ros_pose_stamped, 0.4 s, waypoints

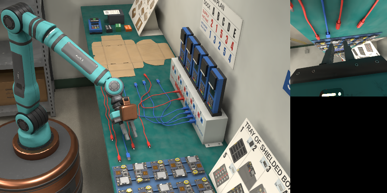R 525 -503 69, 22 -71 -67, 96 28 1, 27. Base. Camera 305 -1656 1098, 19 80 -57, 98 -21 3
pose: {position: {x: 0.5247, y: -0.5027, z: 0.0693}, orientation: {x: 0.548, y: 0.730, z: -0.241, w: 0.329}}
gripper: {position: 0.0267}
base: {forward: 0.0000, left: 0.0000, turn_left: 0.000}

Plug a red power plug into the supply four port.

pose: {position: {x: 0.4646, y: -0.5427, z: 0.0620}, orientation: {x: 0.634, y: 0.657, z: -0.285, w: 0.293}}
